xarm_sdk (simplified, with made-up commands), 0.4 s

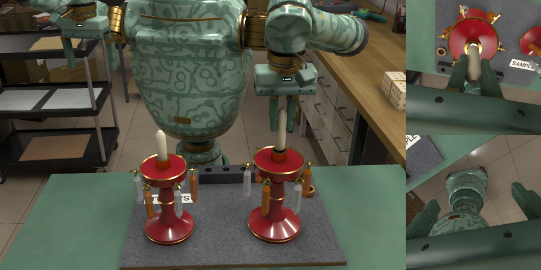R 383 -151 322, 0 0 -100, 0 -100 0, 110. L 530 356 283, 0 0 -100, 27 -96 0, 20. Base. Camera 1252 421 670, -83 -26 -50, -29 96 -3
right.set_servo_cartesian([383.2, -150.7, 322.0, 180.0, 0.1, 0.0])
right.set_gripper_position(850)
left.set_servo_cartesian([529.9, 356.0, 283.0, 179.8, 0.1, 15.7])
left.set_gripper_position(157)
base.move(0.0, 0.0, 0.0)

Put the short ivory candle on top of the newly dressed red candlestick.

right.set_servo_cartesian([383.1, -150.7, 322.1, 180.0, 0.0, 0.0])
left.set_servo_cartesian([529.4, 356.7, 262.3, 179.8, 0.1, 15.7])
left.set_gripper_position(90)
